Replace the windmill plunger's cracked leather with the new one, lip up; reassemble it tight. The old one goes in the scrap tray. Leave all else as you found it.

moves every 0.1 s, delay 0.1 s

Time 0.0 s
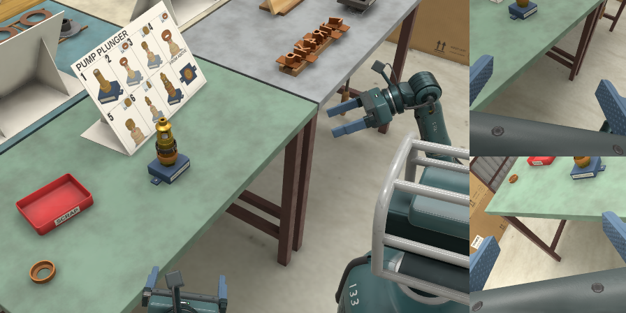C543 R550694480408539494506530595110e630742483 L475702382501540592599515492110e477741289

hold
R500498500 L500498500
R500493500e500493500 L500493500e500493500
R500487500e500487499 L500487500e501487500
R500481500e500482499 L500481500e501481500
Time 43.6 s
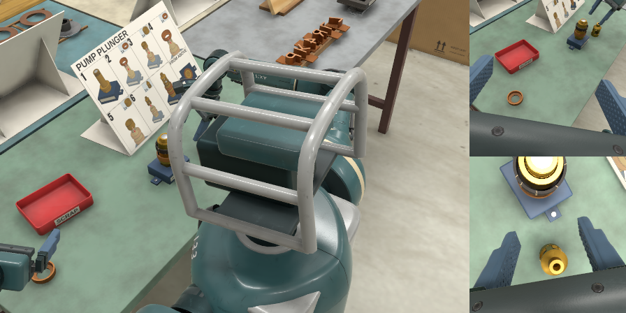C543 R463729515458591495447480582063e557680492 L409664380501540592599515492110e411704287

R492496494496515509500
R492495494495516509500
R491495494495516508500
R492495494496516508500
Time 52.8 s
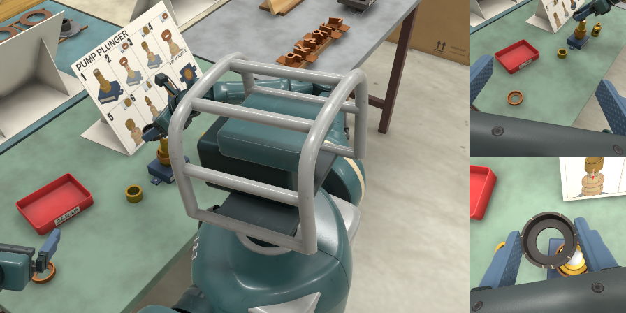C543 R435720502436572526537499593055e546685493 L409665380501540592599515493110e411704287

R457516479
R456516479
R456516479
R456515479500501500500
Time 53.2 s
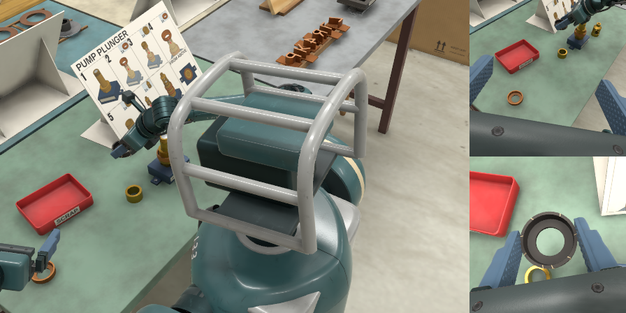C543 R416727492436572526537499593055e525692492 L409665380501540592599515493110e411704287

R456515479
R456515479
R455515479
R456515480499500501500
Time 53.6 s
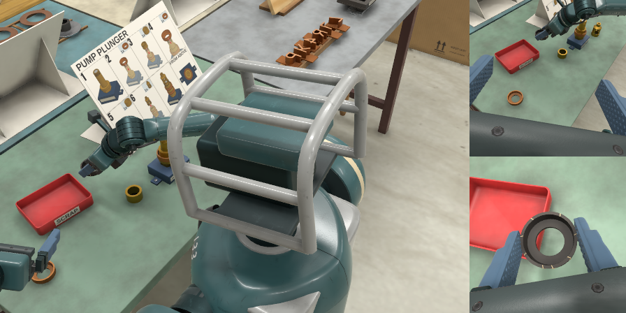C543 R396734483436572527538499592055e505698484 L409665380501540592599515493110e411704287

R456515479
R458514480500501500500
R466512484
R476509489
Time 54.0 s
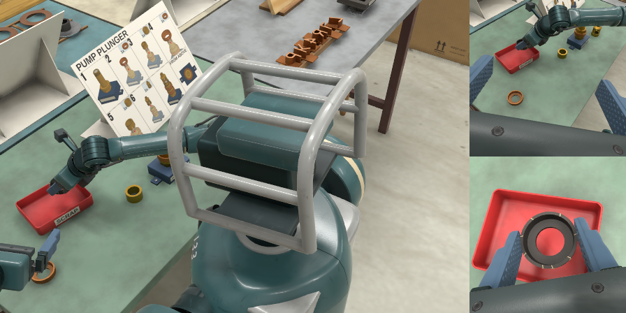C543 R378740475437572527539499592055e488700473 L409665380501540592599515493110e411704287

R487504494
hold
hold
R500500501
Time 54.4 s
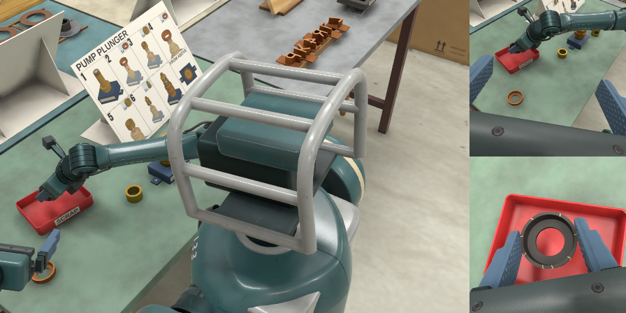C543 R375741473436572527539500592055e485700470 L409664380501540592599515493110e411704287

hold
R500502500
R501511500
R501521500
R501527500
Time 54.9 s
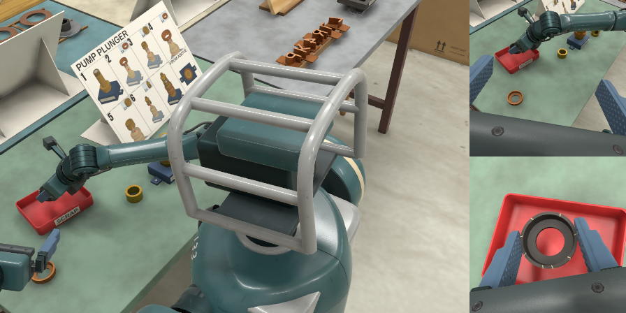C543 R375744473436572527539500592055e485702469 L409664380501540592599515493110e411704287

R500526499
R501519500
R500511500500499500512
R500506500
